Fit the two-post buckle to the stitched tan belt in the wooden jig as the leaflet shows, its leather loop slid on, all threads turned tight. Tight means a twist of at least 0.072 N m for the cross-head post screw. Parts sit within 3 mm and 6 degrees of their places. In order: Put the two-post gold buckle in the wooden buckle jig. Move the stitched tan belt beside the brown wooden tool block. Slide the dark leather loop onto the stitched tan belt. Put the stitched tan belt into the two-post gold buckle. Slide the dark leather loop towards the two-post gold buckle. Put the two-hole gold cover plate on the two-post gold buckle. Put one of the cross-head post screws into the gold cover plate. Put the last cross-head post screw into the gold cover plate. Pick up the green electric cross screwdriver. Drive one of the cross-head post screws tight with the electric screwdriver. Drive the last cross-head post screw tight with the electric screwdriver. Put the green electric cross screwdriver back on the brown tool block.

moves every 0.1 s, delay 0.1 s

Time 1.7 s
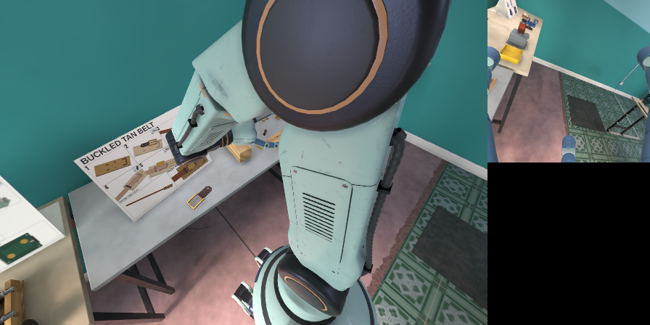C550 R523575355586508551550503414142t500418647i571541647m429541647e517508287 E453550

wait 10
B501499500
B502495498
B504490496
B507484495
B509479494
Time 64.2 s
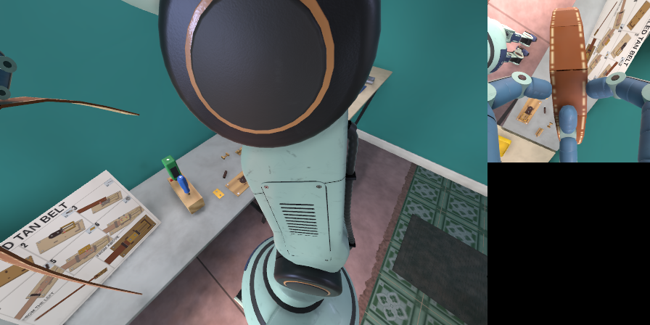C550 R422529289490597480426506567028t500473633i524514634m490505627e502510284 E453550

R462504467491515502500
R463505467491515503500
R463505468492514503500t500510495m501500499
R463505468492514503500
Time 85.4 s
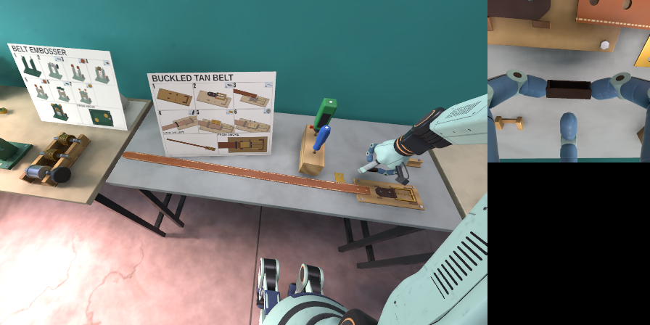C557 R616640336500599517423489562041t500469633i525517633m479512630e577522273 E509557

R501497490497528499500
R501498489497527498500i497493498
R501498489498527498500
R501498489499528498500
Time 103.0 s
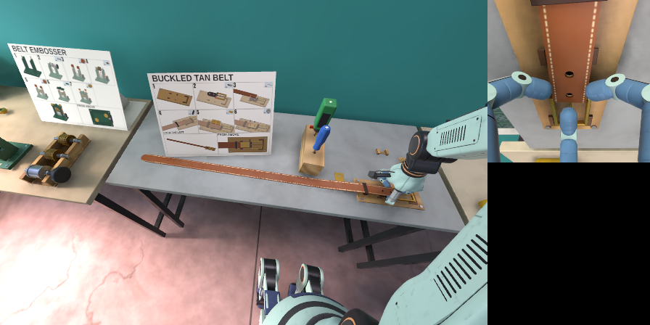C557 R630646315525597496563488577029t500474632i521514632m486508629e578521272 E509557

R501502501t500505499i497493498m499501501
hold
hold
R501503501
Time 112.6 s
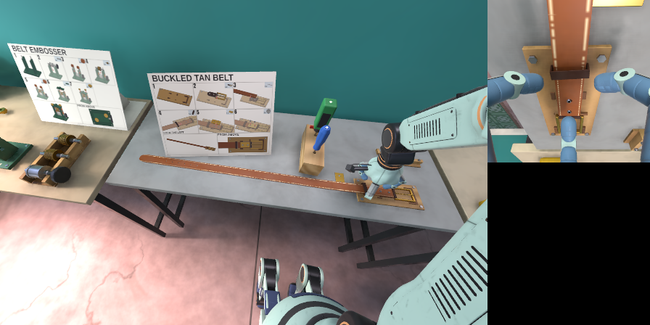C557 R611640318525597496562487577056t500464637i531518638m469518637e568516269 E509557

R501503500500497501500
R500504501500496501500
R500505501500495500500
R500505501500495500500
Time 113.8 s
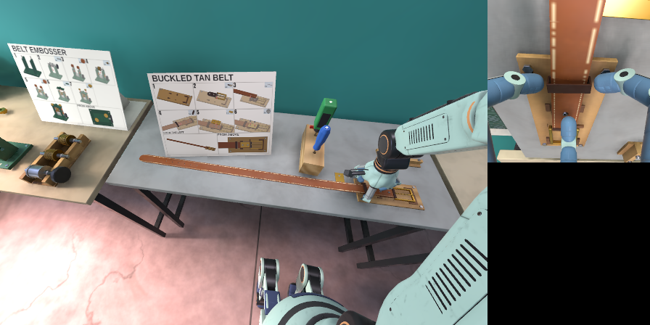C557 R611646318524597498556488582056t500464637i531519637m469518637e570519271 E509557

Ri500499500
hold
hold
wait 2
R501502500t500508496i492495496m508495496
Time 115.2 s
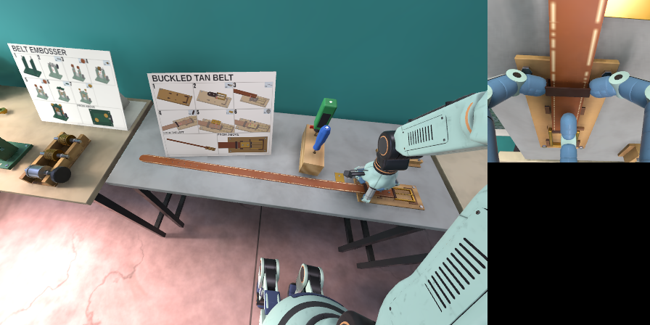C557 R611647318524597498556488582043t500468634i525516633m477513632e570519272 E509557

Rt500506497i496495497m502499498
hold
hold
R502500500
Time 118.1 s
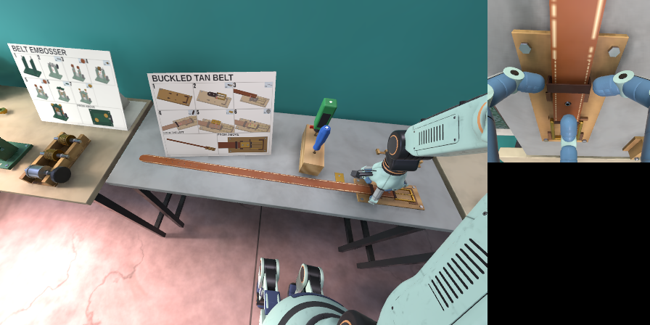C557 R616645317524597497557488581054t500462640i531519638m474515634e572519271 E509557

R499487500t500500499m494503506
R495485503499495501500
R491486506498487502500m499501501
R486490510498479503500
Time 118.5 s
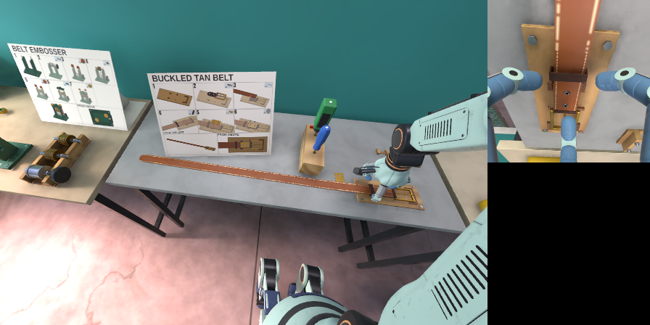C557 R614639318523597498550490586059t500462640i533519640m468518639e569516267 E509557

R483495511498473504500
R483498511498470504500m499500500
R485499510499470504500
R486500510499470504500
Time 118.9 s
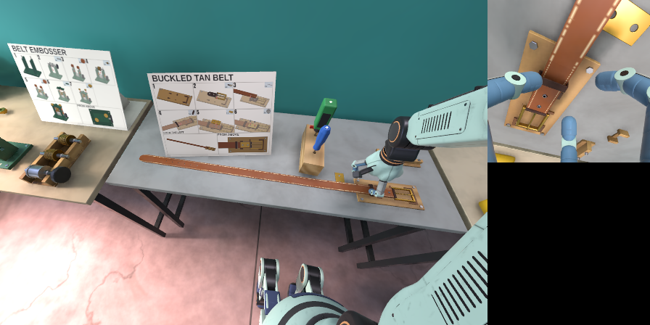C557 R607637323517598504510494599060t500462639i533519640m467519640e567515266 E509557

R486501510499470503500
R486501510500470502500
R485501509501470502500
R485502509501469502500
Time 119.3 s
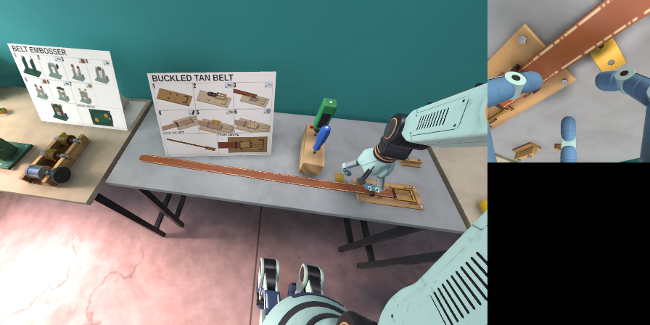C557 R601638328511599510465494593060t500462639i533519640m467519640e567515266 E509557

R485502509501470501500
R485503510502471501500
R485504510502473500500
R487506508502478500500
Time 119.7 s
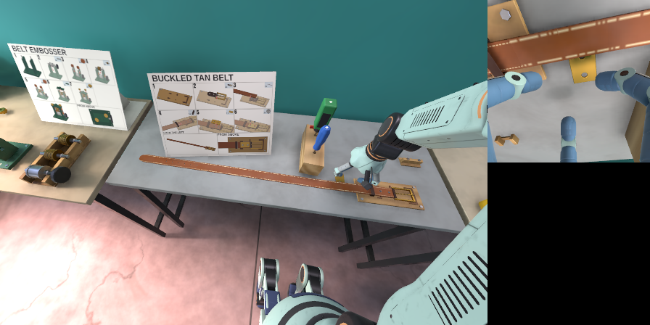C557 R594639332505599516429492570060t500462639i533519640m467519640e566515267 E509557

R489508507502483500500
R493509504502490500500
R497509501501496500500
hold
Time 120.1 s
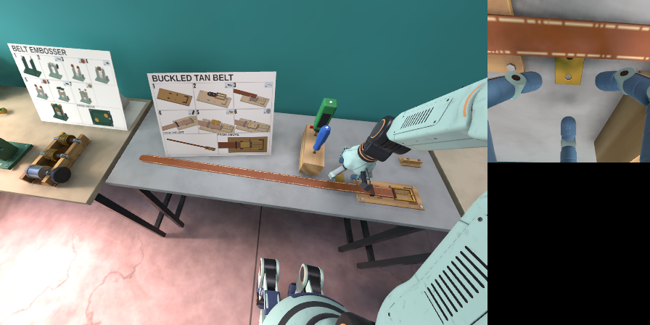C557 R590643334502598518418491556060t500462639i533519640m467519640e566517270 E509557

R500502501
hold
hold
Rt500502498i496497494m504498494
R501501500t500505494
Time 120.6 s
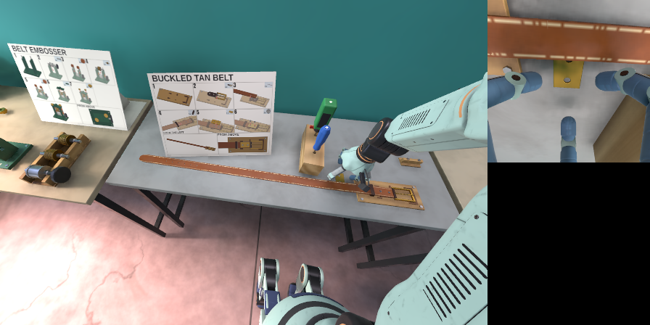C557 R590643334502598519418491556060t500462639i533519640m467519640e566517270 E509557

R501504500500499500500i496498494m504498494
R500505500i496498497m504498497
R500506500t500501499
R500506500t500501499
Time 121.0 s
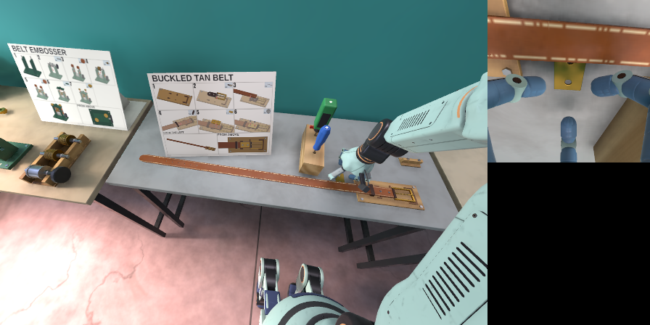C557 R591645334502598519417491556048t500467634i527516633m473516633e567518271 E509557

R500506500t500502499
R500505500500499501500t500503499
R500505500t500501501i497498499m503498499
R500505500t500502500i500499500m501500500
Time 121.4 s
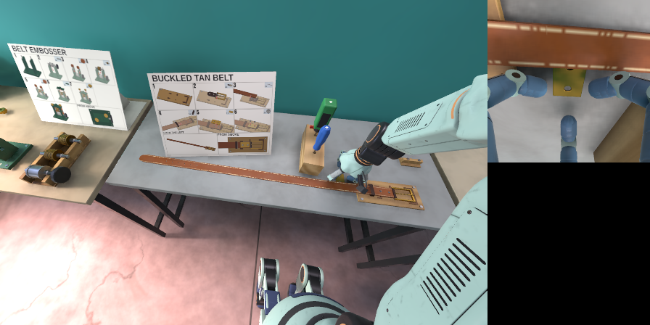C557 R591647334501598518417490555045t500469633i526515633m474515633e568519273 E509557

R500505500t500501500i497498499m503498499
R500505500i501501500m499500500
R500505500i501501500
R500499500
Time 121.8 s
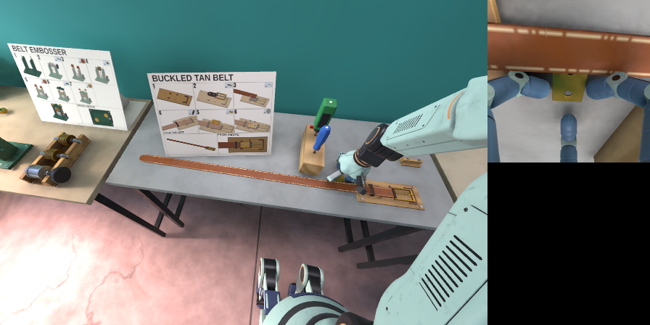C557 R591649334501598518417491555040t500471632i524514632m476514632e568520274 E509557

hold
hold
hold
hold
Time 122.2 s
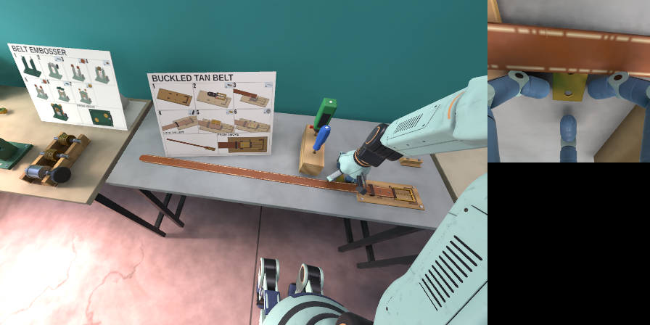C557 R591649334501598518417491555043t500471633i525515632m475514632e568520273 E509557

hold
Rt500512500i490494500m510495500
hold
Rt500505500i495497500m505498500
Rt500500497i498496496m499500498
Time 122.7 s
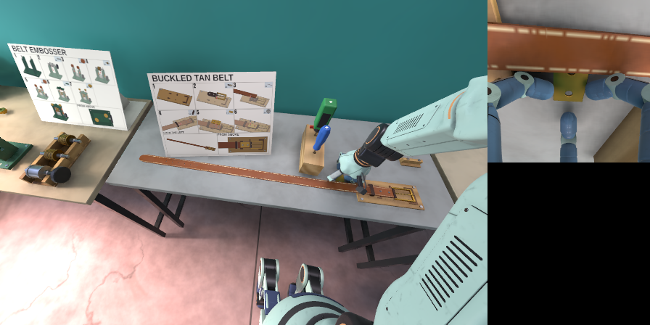C557 R591648334501598519417490555031t500476635i521515635m482510632e568520273 E509557

Rt500502496i496493494m500500497
R500501500t500503496
R500501500t500506497i494494496m504498498
hold
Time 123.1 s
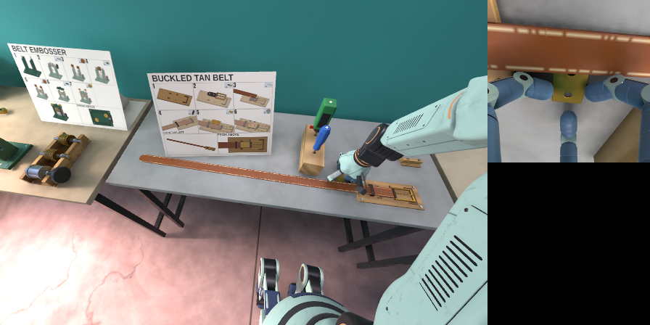C557 R591649334501598518417490555032t500474633i521514632m482510630e568520274 E509557

R500501501i495493497
Rm501499500
R500501500
hold
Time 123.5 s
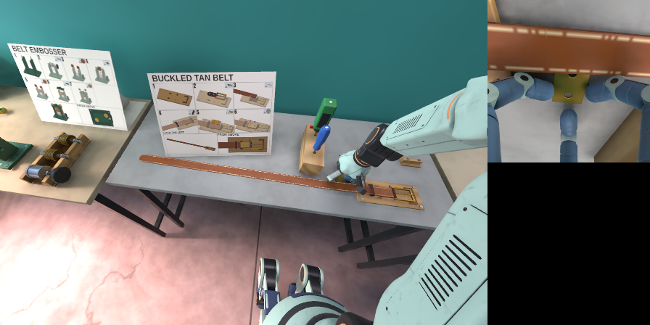C557 R591649334501598518417490555029t500475632i521515633m485509629e568520274 E509557

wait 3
Rt500505498i495491496
hold
hold
R500502500
hold
hold
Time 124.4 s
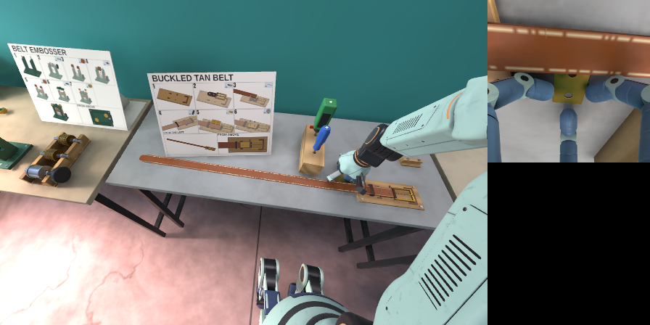C557 R591649334501598518417491555029t500475632i521515632m485509629e568520274 E509557

R500501502
R500500503
R501500506
R501500508i496490496
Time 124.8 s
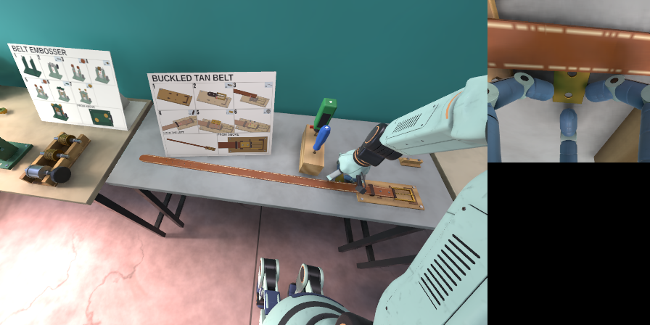C557 R591649336501598518417491555029t500475633i521515633m485509629e568520275 E509557

R501499508
R502497507
R503490503500502500500
R505483499500505500500
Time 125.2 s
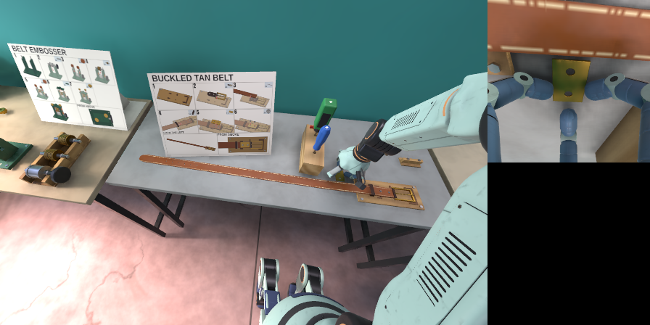C557 R592647338501598518418491556030t500474633i522513633m485509629e568520274 E509557

R514481492500514500500
R523483486499524500500
R526488484499530501500
R524493484499531501500
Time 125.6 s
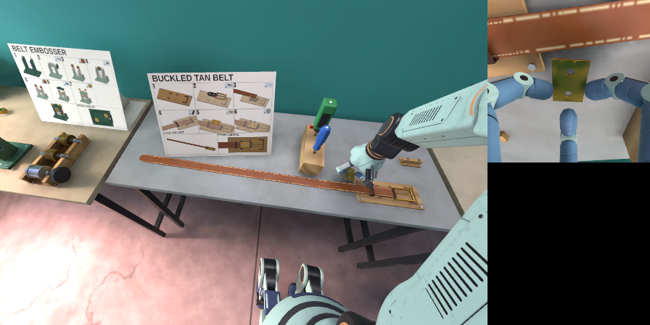C557 R600640333506598517439490579030t500474633i522513633m485509629e569517269 E509557

R523496485499531500500
R523497486500531500500
R523498486500532500500
R523498486500531500500
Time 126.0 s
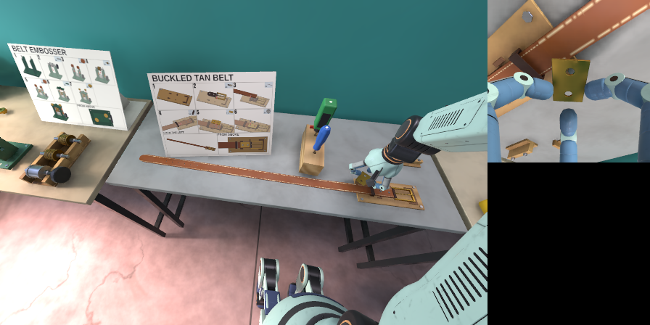C557 R610638327511599513482490598030t500474633i522513633m485509629e570516267 E509557

R523499486499531500500
R523500486499531499500
R524501486499530498500
R524502486499528498500
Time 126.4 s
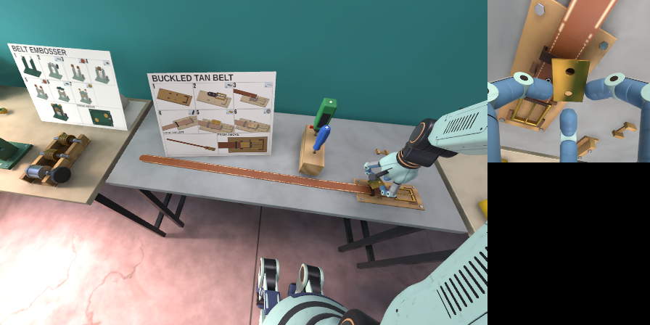C557 R621638320516599505527490596030t500474633i522513633m485509629e573517267 E509557

R521506487499523498500
R517510489499517498500
R510511494500509499500
R504510498
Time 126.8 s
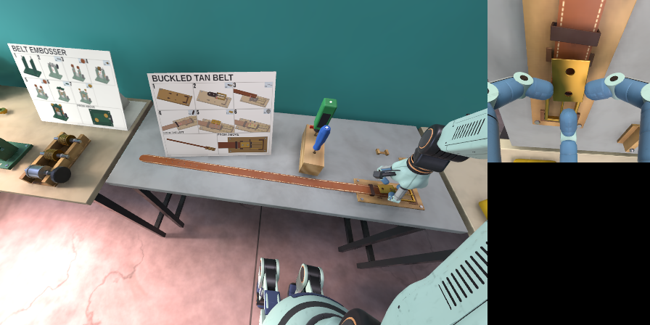C557 R628642316518598500551490585030t500474633i522513633m485509629e577519269 E509557

hold
R500502500
hold
hold
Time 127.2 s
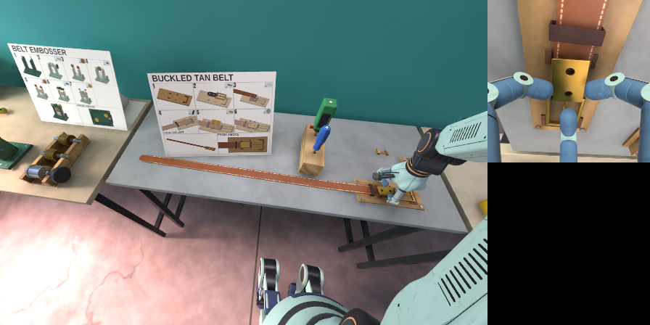C557 R628644315519598500551490585030t500474633i522513633m485509629e578520270 E509557

R500500500500501500500
R500502500500504500500
R500504499500507500500
R501504499500505500500
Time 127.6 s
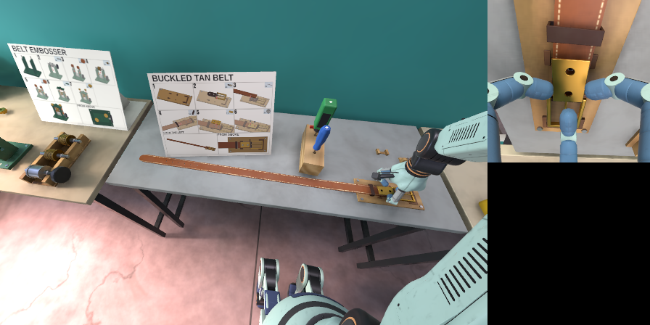C557 R628644315519598499556490582030t500474633i522513633m485509629e578520270 E509557

hold
R500502500
R500502500
hold
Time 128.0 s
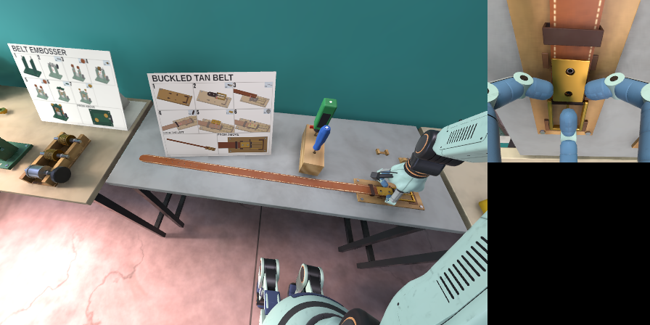C557 R628645315518598499557490581030t500474633i522513633m485509629e578521271 E509557

R501500500
R501501500
R501501500
hold
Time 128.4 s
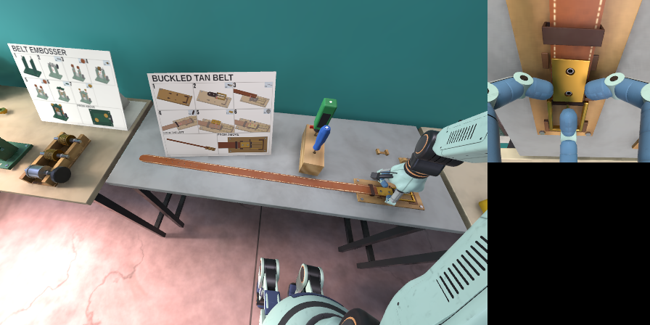C557 R629646315518598499557490581030t500474633i522513633m485509629e579521271 E509557

R500500500
R499501500
R499502500
R500502500
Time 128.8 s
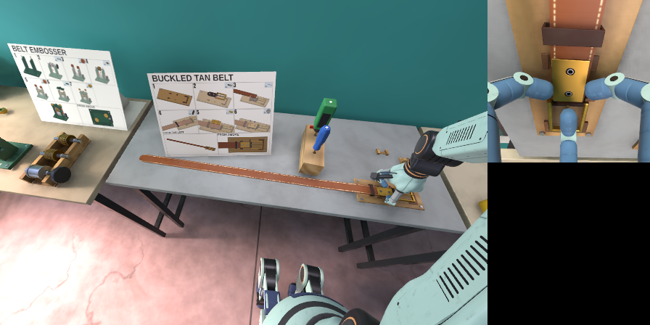C557 R629646315519598499557490581030t500474633i522513633m485509629e579521271 E509557

R500500500
hold
hold
hold
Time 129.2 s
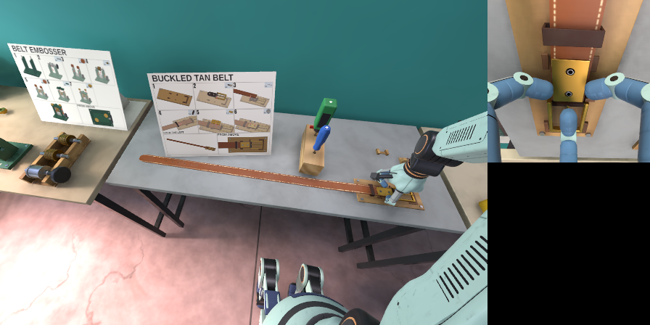C557 R629646315518598499557490581030t500474633i522513633m485509629e579521271 E509557

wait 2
Ri494493496
Rt500503499i497496498
Rt500499500i501500500
Rt500497500i502501500m498501500
Rt500495500i504502500m496502500
Rt500495500i504503500m495503500
hold
Rt500499500i501500500m496503501
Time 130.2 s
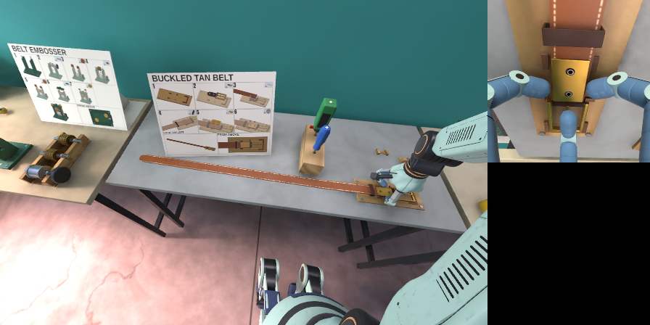C557 R629646315518598499557490581039t500470633i526515633m481511629e579521271 E509557

Rt500501500m496503503
Ri499499500m496503503
R500499500m497502502
R500497500m498501501
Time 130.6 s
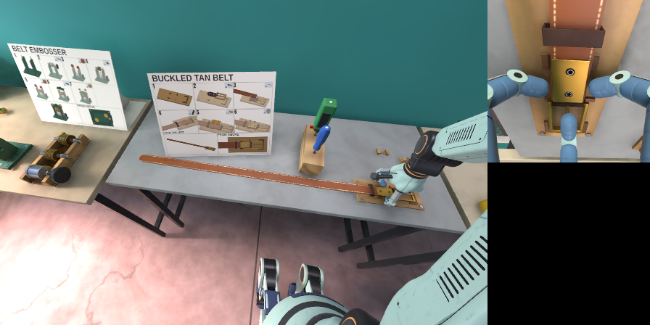C557 R629646315518598499557490581042t500470633i526515633m477514632e579521271 E509557

R500494500
R500493500
R500493500
R500495500
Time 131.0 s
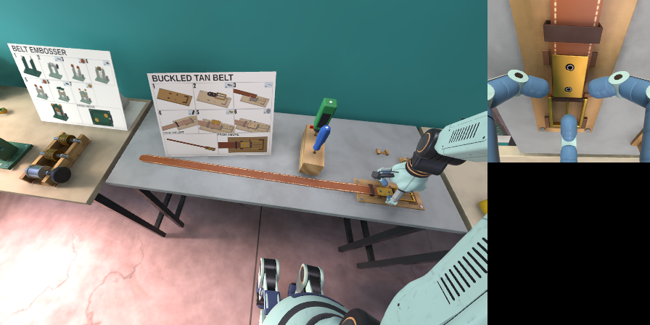C557 R629643315519598499557490582043t500470633i526515633m475514632e578520270 E509557

hold
hold
R501499501t500502500i499499500m501500501
R504494504t500513500i489494500m510494501
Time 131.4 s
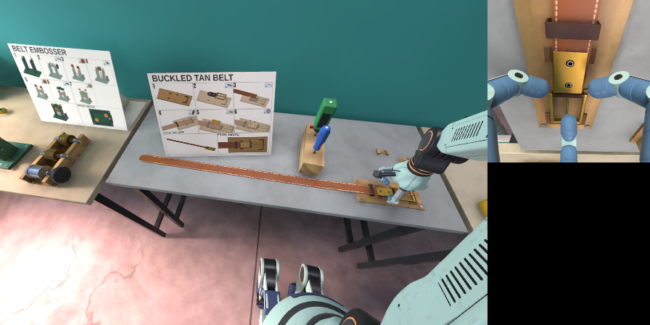C557 R629642315518598499557490581043t500470633i526515633m475514632e578520270 E509557

R509489509500501501500m510494500
R520488522502501503500t500511499i489494499m510494499
R532489534503501504500t500500498i498499498m503498498
R540492541503502506500t500500499i497498500m503498500
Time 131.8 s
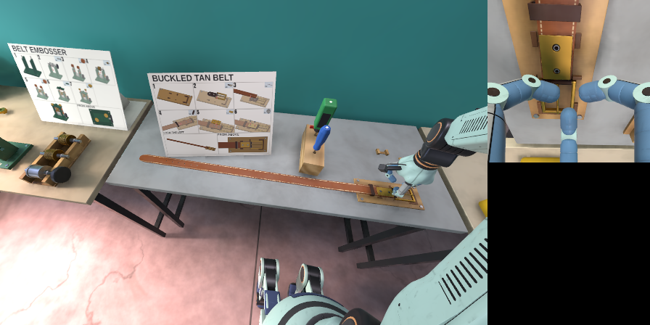C557 R635638322516599501558490581018t500483633i515509633m485509633e582523273 E509557

R541494543502502507500t500501500
R538496540500502507500
R534499536499502507500t500501500i498499499m502499499
R528503529499502505500t500502499i495497497m505497497
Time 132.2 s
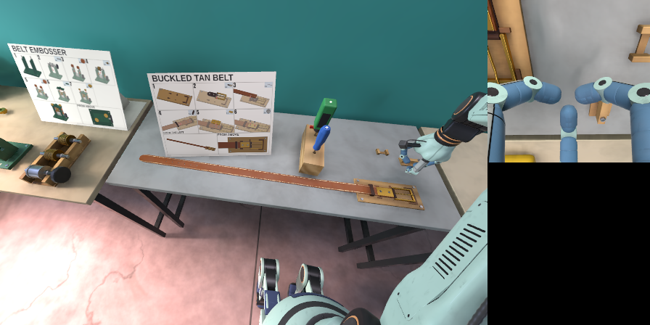C557 R651635340505600501561496579015t500484632i513508633m487507633e596540283 E509557

R521507521499501503500t500501500i500500499m499500500
R511509512500500502500i501501501m499501501
R504510505
R501506501
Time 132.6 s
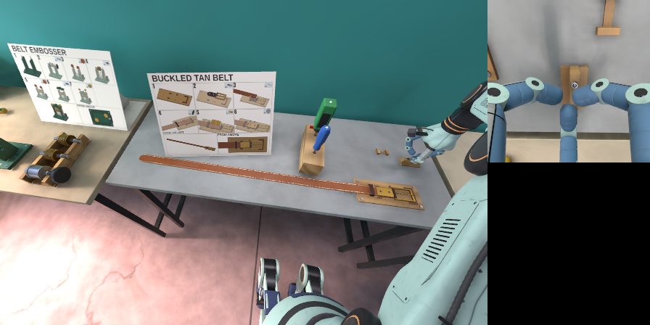C557 R659639347500600499562501578014t500485632i513507632m488507632e602552287 E509557

hold
hold
R500501501
R500503501
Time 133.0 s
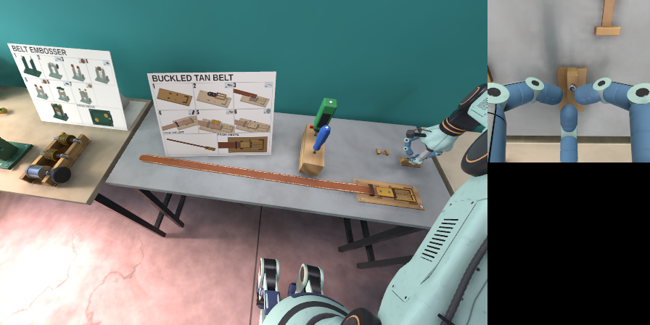C557 R659639348500600500562500578014t500485632i513508633m487508633e602552287 E509557

R500504501
R501505501
R501505502
R500505502
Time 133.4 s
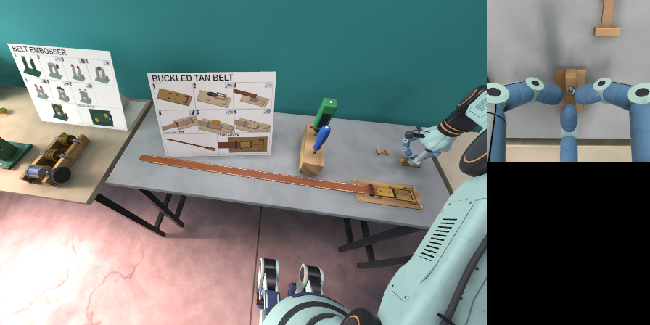C557 R659641348500600500562500578014t500485632i513508633m487508633e603554288 E509557

R500505501500500499500
R500505500
R500505500
R500505500
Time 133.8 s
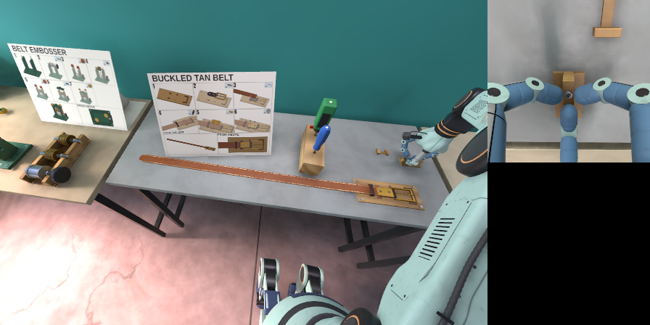C557 R659643348501600500562500578014t500485632i513508633m487508633e603554288 E509557

R500504500
R500500500
Rm499500501
hold
hold
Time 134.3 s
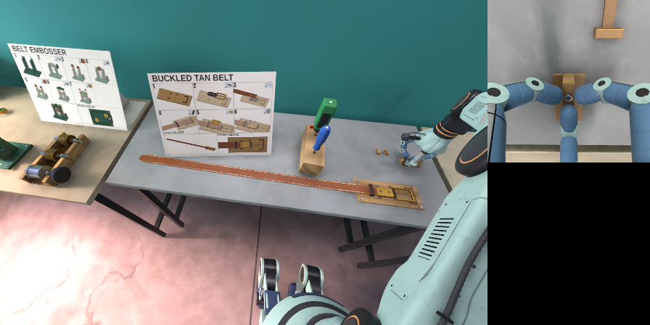C557 R659644349501600500562500578014t500485632i513508633m487507632e603555288 E509557

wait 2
Rt500503501i497498500m502498501
Rt500505500i496497500m504498500
Ri496497500
Rt500505500i500500499m505497500
Rt500502500m504497500
Rt500499500m504497500
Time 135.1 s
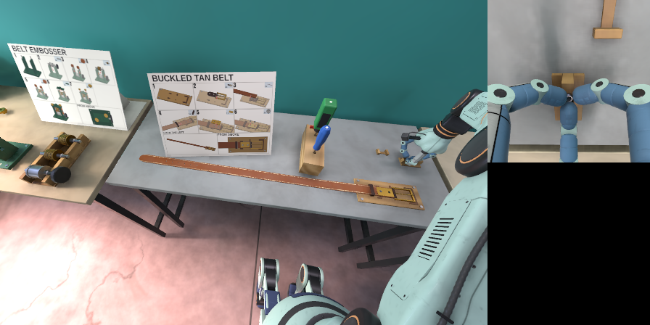C557 R659644349501600500562500578006t500490633i512507634m492505633e603554288 E509557

Rt500501499i497497498m501499499
Rt500503498i493495497m503498497
Rt500504498m503499497
Ri494496496
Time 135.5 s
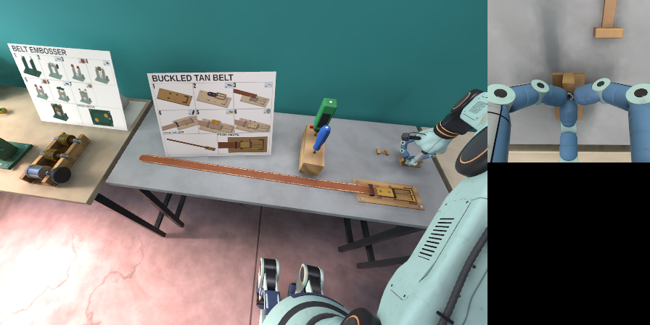C557 R659644349501600500562500578005t500489632i511508633m494503632e603554288 E509557

hold
Ri494495495
Rm502499498
hold
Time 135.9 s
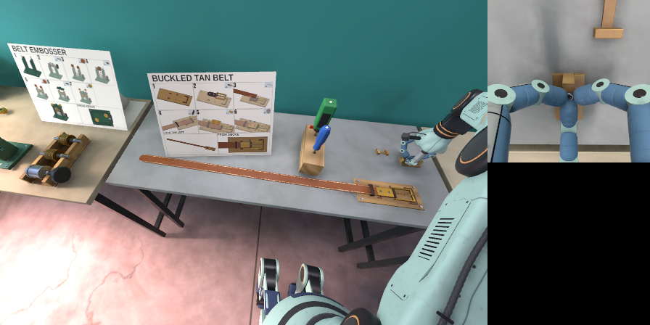C557 R659644349501600500562500578005t500490632i511508633m494504632e603554288 E509557

hold
R500499500
R500498500
R500495500t500503498m501499499
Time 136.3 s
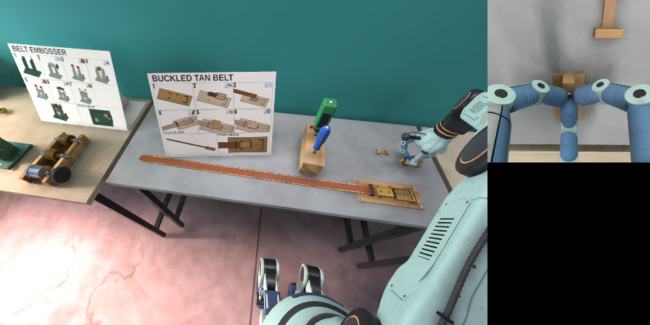C557 R659643348501600500562500578003t500490632i510506632m494504632e603554288 E509557

R500492500i498497498m501499500
R498489498
R493488494501500500500i498498498
R483488485502500499500t500502499
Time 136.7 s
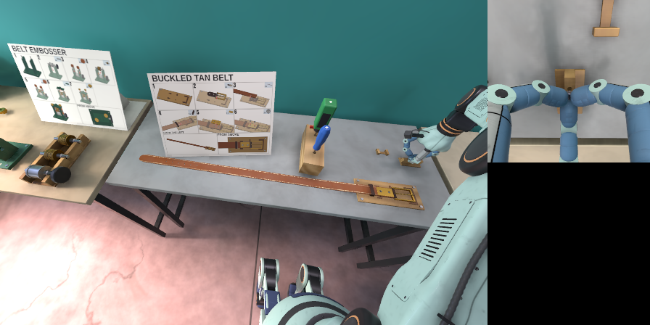C557 R658639347501600500562499578003t500490632i510505632m493504633e601550287 E509557

R473490477503500498500
R465493471503500498500m502498498
R462496468503500498500t500502498i497499498
R461498466t500503498m503497497
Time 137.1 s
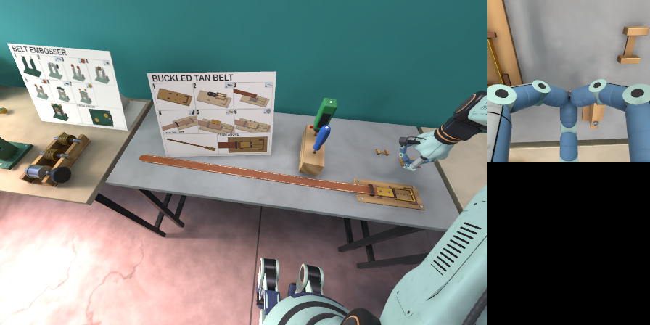C557 R644636336505600506562493578003t500490632i509505632m493504633e590531278 E509557

R460499466499500501500
R460501467497500503500
R463503469495500504500
R471507475496500504500
